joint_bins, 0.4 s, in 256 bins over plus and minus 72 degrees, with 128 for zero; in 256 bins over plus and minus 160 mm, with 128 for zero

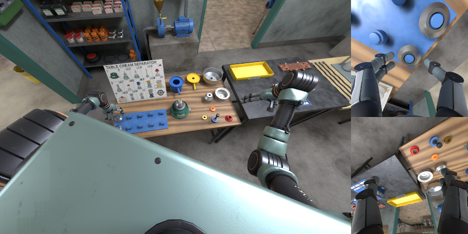R joints 31 5 91 7 -106 -94, 607 -261 307, 27 3 -96, -9 100 0, 126, tips 0 -75 146, 12 74 147, -12 74 147. L joints -11 49 69 56 -66 -47, 323 585 61, 1 -1 -100, -87 50 -1, 63, tips 0 40 146, 12 -39 147, -12 -39 147. Torso joints 862. Base. Camera 112 25 843, 42 17 -89, 37 -93 0

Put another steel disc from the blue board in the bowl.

128 128 128 128 128 128 255 128 128 128 128 128 128 128 128 128 133 122 119 123 132 122 108 128 124 128 128 132 128 128 132 128 128 128 128 128
